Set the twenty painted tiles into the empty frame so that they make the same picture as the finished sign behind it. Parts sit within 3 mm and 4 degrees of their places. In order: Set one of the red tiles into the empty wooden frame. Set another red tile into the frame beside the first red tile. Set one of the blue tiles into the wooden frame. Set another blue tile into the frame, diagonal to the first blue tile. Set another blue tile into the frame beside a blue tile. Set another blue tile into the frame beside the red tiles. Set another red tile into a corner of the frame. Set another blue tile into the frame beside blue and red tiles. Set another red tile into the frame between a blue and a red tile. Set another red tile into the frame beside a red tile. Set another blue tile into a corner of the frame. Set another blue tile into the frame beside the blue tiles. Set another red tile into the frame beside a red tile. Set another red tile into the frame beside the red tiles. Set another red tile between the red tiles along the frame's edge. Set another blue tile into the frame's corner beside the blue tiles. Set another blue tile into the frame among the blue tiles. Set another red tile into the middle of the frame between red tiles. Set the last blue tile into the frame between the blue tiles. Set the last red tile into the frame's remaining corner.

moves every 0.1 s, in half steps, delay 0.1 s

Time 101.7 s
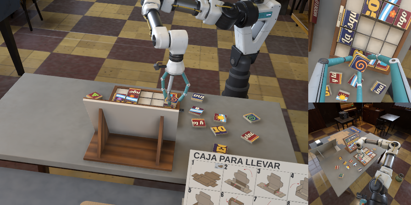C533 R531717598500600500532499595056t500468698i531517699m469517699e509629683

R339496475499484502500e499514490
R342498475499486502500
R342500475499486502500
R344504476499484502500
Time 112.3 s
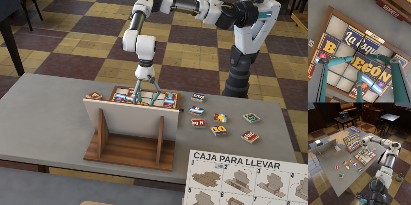C533 R503725598500600500401500513059t500468698i533519699m467519699e508631686

Rt500492500i505503500m496503500
Rt500492500i506504500
Rt500494501i506504501
Rt500497501i505503501
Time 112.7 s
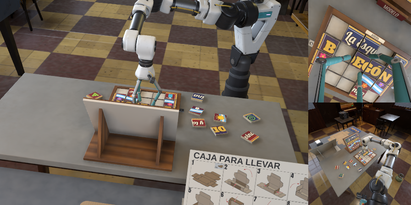C533 R503725598500600500401500513071t500460698i537521699m463521699e508631686

hold
R502494501
R504484500
R518474496500498500500i501501500
R539464488500496500500i497498500
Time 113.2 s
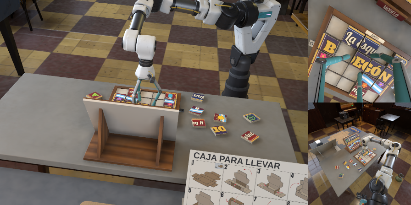C533 R503725598500600500401500513075t500458699i541524700m463521699e508631686

R570462478500494500500i496498500
R603464464500490500500i496498500
R627470455500488500500
R642480449500488500500e507534431
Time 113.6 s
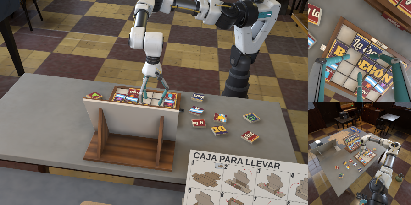C533 R512719594500600500400500509073t500458699i538522700m463522699e509631683

R647492448500486500500
R651498445500486500500
R650508447500486500500
R649518449500486500500
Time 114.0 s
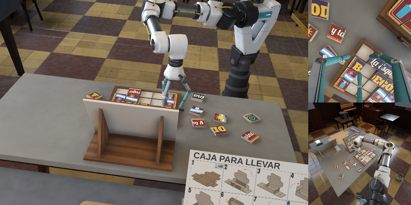C533 R536717585499600500400499502072t500458699i537522700m463522699e510637671

R631526455500488500500
R609530463498490499500
R577526474
R546518487
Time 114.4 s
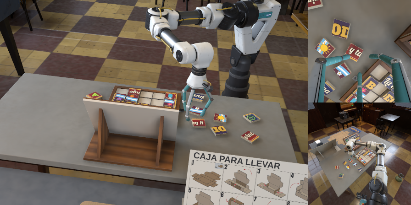C533 R558722577499600500400499495072t500458699i537522700m463522699e515646655

R523510497
hold
R503500502500498500500
hold
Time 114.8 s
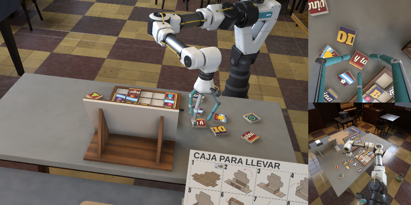C533 R564724575499600500400499493072t500458699i537522700m463522699e517649651

hold
hold
R498514503500502500500
R497530505500504500500t500503500i497498500m502499501
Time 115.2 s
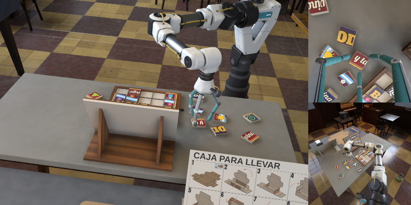C533 R564725575499600500400499493072t500458699i537522700m463522699e517649651

R497534505t500508500i493496500m507496501
R500524504t500511500i490494500m510494500
R501512503t500503500i496497499m504498499
Rt500505499i491495498m509496498
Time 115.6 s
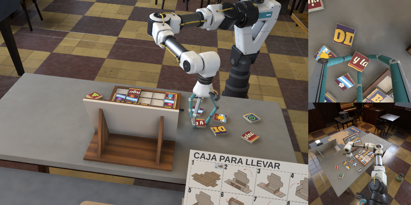C533 R564729575500600500400500494061t500465700i532518700m467519700e517649651

Rt500510497i484491496m516492496
Rt500512497i482491496m518491496
hold
Ri482492496
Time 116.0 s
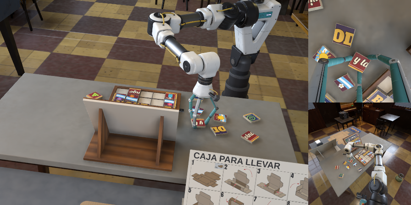C533 R563730575499600500400499494057t500468698i531517699m468517699e517649651

R502492504
R502478504i482493496
R499460506i481493496m518493496
R491444511500502500500
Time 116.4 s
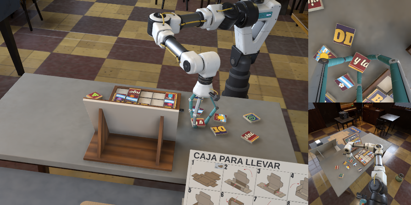C533 R564729575499600500400499494056t500468698i531517699m468517699e517649651

R475440527
R453442547500504500500
R429454568500506500500e466444589
R412470586501508498500e464438608
